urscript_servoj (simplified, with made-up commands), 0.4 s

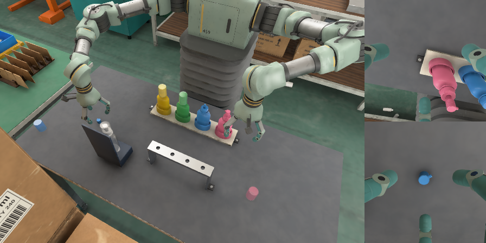R joints 85 46 -97 73 -119 94 -11, 576 -359 62, 0 0 -100, -98 -17 0, 77, tips 0 -47 146, 40 23 147, -40 23 146. L joints 120 45 -125 110 -98 84 -13, 466 253 184, 0 -1 -100, 71 -70 0, 98, tips 0 58 146, 50 -28 147, -49 -29 147. Torso joints 409. Base. Camera 1012 274 861, -56 -26 -79, -44 90 1
right: servoj([1.4842, 0.7970, -1.6971, 1.2717, -2.0689, 1.6406, -0.1878])
right: rq_move(117)
right: set_thumb([0.000, -0.047, 0.146])
right: set_index([0.040, 0.023, 0.147])
right: set_middle([-0.040, 0.023, 0.146])
left: servoj([2.0888, 0.7876, -2.1864, 1.9169, -1.7182, 1.4699, -0.2313])
left: rq_move(79)
left: set_thumb([0.000, 0.058, 0.146])
left: set_index([0.050, -0.028, 0.147])
left: set_middle([-0.049, -0.029, 0.147])
set_torso([0.409])
set_base([0.000, 0.000, 0.0000])

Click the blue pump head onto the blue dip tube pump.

right: servoj([1.5193, 0.7888, -1.7703, 1.2744, -2.0121, 1.5913, -0.8420])
right: set_thumb([0.000, -0.047, 0.147])
right: set_index([0.041, 0.023, 0.146])
left: servoj([1.8984, 0.7737, -2.1848, 1.4696, -1.7022, 1.4472, -0.6197])
left: rq_move(81)
left: set_thumb([0.000, 0.057, 0.146])
left: set_index([0.049, -0.028, 0.147])
left: set_middle([-0.049, -0.028, 0.147])
set_torso([0.410])
set_base([0.000, 0.000, -0.0001])
